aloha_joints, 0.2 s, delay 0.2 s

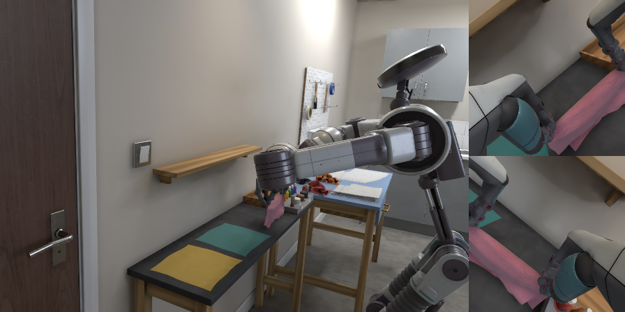R joints 103 58 -100 130 39 -66 75, 602 -150 932, -1 1 -100, 99 17 -1, 0, tips 20 49 154, 31 58 153, 6 64 155. L joints 97 45 -93 127 37 -76 79, 606 51 932, 0 0 -100, -98 18 0, 0, tips 20 -46 151, 30 -56 153, 5 -56 152. Torso joints 487. Base. Camera 51 1520 1437, 44 -88 -19, -89 -46 6
[1.701, 0.786, -1.629, 2.215, 0.652, -1.323, 1.373, 0.00, 0.020, -0.046, 0.151, 0.030, -0.056, 0.153, 0.005, -0.056, 0.152, 1.806, 1.007, -1.751, 2.261, 0.686, -1.152, 1.312, 0.00, 0.020, 0.049, 0.154, 0.031, 0.058, 0.153, 0.006, 0.064, 0.155, 0.487, 0.000, 0.000, 0.000]

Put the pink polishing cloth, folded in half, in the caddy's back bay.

[1.699, 0.767, -1.630, 2.133, 0.658, -1.271, 1.335, 0.00, 0.025, -0.068, 0.142, 0.028, -0.042, 0.145, 0.006, -0.051, 0.149, 1.802, 0.976, -1.752, 2.178, 0.701, -1.107, 1.280, 0.00, 0.025, 0.080, 0.141, 0.028, 0.042, 0.146, 0.007, 0.054, 0.150, 0.486, 0.000, 0.000, 0.000]
